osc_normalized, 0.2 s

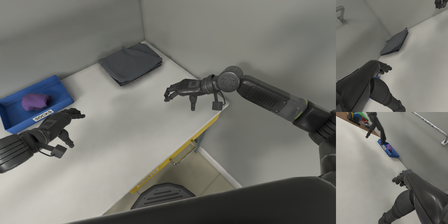R 432 -126 918, 10 22 -97, 42 88 24, 96, tips 15 -12 123, 21 104 125, 4 106 125, -13 106 122, -28 101 104. L 390 281 903, 23 -7 -97, -92 29 -24, 96, tips 15 12 123, 21 -104 125, 4 -106 125, -13 -106 121, -27 -102 104. Base. Head -10 56. Camera 64 -12 1433, 54 -10 -83, -17 -99 0

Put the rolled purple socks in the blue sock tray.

[0.001, 0.001, 0.001, 0.002, -0.004, -0.009, -1.00, 0.000, 0.000, 0.000, 0.000, 0.000, 0.000, 0.000, 0.000, 0.000, 0.000, 0.000, 0.000, 0.000, 0.000, 0.000, -0.001, -0.007, -0.002, 0.000, 0.000, 0.000, -0.99, 0.000, 0.000, 0.000, 0.000, 0.000, 0.000, 0.000, 0.000, 0.000, 0.000, 0.000, 0.000, 0.000, 0.000, 0.000, 0.000, 0.000, 0.000, 0.000, 0.000]
